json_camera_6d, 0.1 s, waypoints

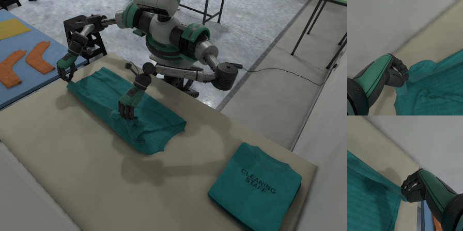R -566 -198 1165, -15 74 65, -60 45 -66, 0, tips 16 46 121, 21 59 125, 4 55 124, -12 52 122, -28 54 109. L -203 -7 943, -14 74 66, 60 -46 65, 0, tips 16 -45 121, 20 -59 125, 4 -58 124, -13 -53 122, -28 -56 109. Base. Camera 852, 5 -66 -75
{"right": {"position": [-0.566, -0.198, 1.165], "rotation": [0.786, 0.489, -0.377, -0.599, 0.453, -0.660], "gripper": 0.000, "thumb": [0.016, 0.046, 0.121], "index": [0.021, 0.059, 0.125], "middle": [0.004, 0.055, 0.124], "ring": [-0.012, 0.052, 0.122], "little": [-0.028, 0.054, 0.109]}, "left": {"position": [-0.203, -0.007, 0.943], "rotation": [-0.787, -0.485, 0.382, 0.601, -0.463, 0.652], "gripper": 0.000, "thumb": [0.016, -0.045, 0.121], "index": [0.020, -0.059, 0.125], "middle": [0.004, -0.058, 0.124], "ring": [-0.013, -0.053, 0.122], "little": [-0.028, -0.056, 0.109]}, "base": [0.000, 0.000, 0.000]}

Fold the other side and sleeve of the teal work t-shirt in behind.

{"right": {"position": [-0.582, -0.183, 1.150], "rotation": [0.786, 0.490, -0.376, -0.599, 0.454, -0.660], "gripper": 0.000, "thumb": [0.018, 0.067, 0.110], "index": [0.020, 0.042, 0.118], "middle": [0.005, 0.048, 0.121], "ring": [-0.012, 0.053, 0.122], "little": [-0.028, 0.054, 0.109]}, "left": {"position": [-0.220, 0.009, 0.928], "rotation": [-0.787, -0.485, 0.382, 0.601, -0.460, 0.654], "gripper": 0.000, "thumb": [0.019, -0.066, 0.110], "index": [0.020, -0.043, 0.119], "middle": [0.005, -0.051, 0.121], "ring": [-0.013, -0.054, 0.122], "little": [-0.028, -0.056, 0.109]}, "base": [-0.026, 0.000, 0.000]}
